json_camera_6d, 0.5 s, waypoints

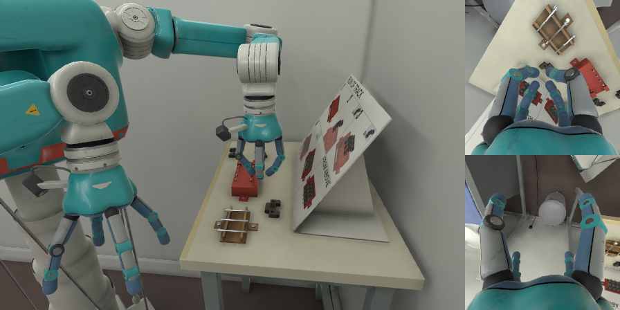R -158 137 376, 8 97 22, 77 -20 61, 126, tips 0 -73 123, 72 0 123, 0 72 123, -72 0 123. L 58 32 590, 5 90 42, -99 -1 15, 19, tips 0 16 123, 16 0 123, 0 -16 123, -16 0 123. Base. Camera 426, -5 -90 -43
{"right": {"position": [-0.158, 0.137, 0.376], "rotation": [-0.633, -0.120, 0.765, 0.770, -0.201, 0.605], "gripper": 0.126, "thumb": [0.000, -0.073, 0.123], "index": [0.072, 0.000, 0.123], "middle": [0.000, 0.072, 0.123], "ring": [-0.072, 0.000, 0.123]}, "left": {"position": [0.058, 0.032, 0.590], "rotation": [-0.141, 0.428, -0.893, -0.989, -0.011, 0.151], "gripper": 0.019, "thumb": [0.000, 0.016, 0.123], "index": [0.016, 0.000, 0.123], "middle": [0.000, -0.016, 0.123], "ring": [-0.016, 0.000, 0.123]}, "base": [0.000, 0.000, 0.000]}

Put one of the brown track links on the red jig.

{"right": {"position": [-0.158, 0.137, 0.377], "rotation": [-0.634, -0.123, 0.763, 0.769, -0.201, 0.607], "gripper": 0.126, "thumb": [0.000, -0.073, 0.123], "index": [0.072, 0.000, 0.123], "middle": [0.000, 0.072, 0.123], "ring": [-0.072, 0.000, 0.123]}, "left": {"position": [0.090, 0.082, 0.666], "rotation": [-0.129, 0.429, -0.894, -0.990, -0.008, 0.139], "gripper": 0.019, "thumb": [0.000, 0.016, 0.123], "index": [0.016, 0.000, 0.123], "middle": [0.000, -0.016, 0.123], "ring": [-0.016, 0.000, 0.123]}, "base": [0.000, 0.000, -0.001]}
